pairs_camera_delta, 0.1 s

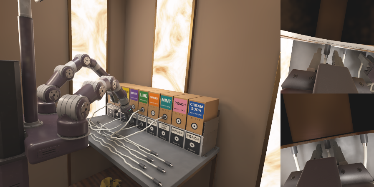R -84 211 1310, 23 88 41, 69 15 -71, 34. L -221 66 1442, 25 87 43, 69 15 -71, 34. Base. Camera 488, 5 -99 -16

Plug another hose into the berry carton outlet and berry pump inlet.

R: position x=-14 y=-13 z=-18 rotation rx=-0.1 ry=+0.7 rz=+0.1 | L: position x=-14 y=-14 z=-15 rotation rx=+0.0 ry=-2.2 rz=-0.4 | base forward=+0 left=+0 turn_left=+0.0
